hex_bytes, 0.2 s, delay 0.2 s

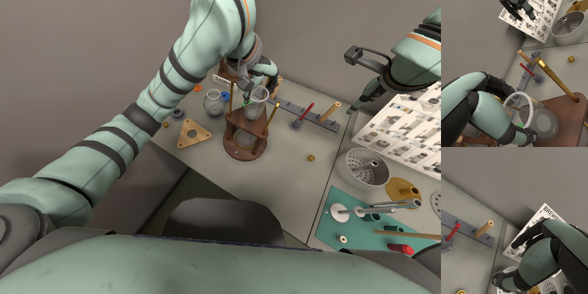R 333 280 249, 0 100 -1, 80 1 60, 30, tips 13 10 104, 13 68 105, 5 37 62. L 94 286 285, 0 100 0, -89 0 -45, 50, tips 12 -7 105, 17 -69 105, 3 -69 105. Base. Head 4 55. Camera 1322, -1 90 43, 100 1 0

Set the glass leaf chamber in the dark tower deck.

800800800800800800A218008008008008008008008008007FF7FC854800800800918800800800800800800800800800800800800800800
